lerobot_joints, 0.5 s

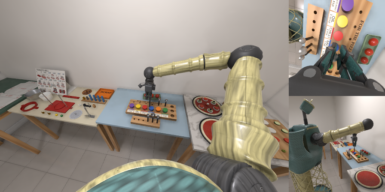R joints 121 56 48 113 -79 -69 -7, 677 -321 182, 0 1 -100, 82 -57 -1, 13. Torso joints 704. Base. Head -24 41. Camera 127 -35 741, 69 -31 -66, -41 -91 0
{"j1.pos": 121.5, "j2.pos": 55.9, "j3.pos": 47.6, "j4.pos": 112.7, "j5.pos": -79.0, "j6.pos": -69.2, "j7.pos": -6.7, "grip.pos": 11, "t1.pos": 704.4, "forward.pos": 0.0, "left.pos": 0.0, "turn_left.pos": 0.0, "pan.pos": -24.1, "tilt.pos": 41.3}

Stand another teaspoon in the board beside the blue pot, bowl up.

{"j1.pos": 118.6, "j2.pos": 55.9, "j3.pos": 46.7, "j4.pos": 104.2, "j5.pos": -78.6, "j6.pos": -68.1, "j7.pos": -14.9, "grip.pos": 6, "t1.pos": 704.2, "forward.pos": -0.1, "left.pos": 0.0, "turn_left.pos": 0.0, "pan.pos": -24.0, "tilt.pos": 41.2}
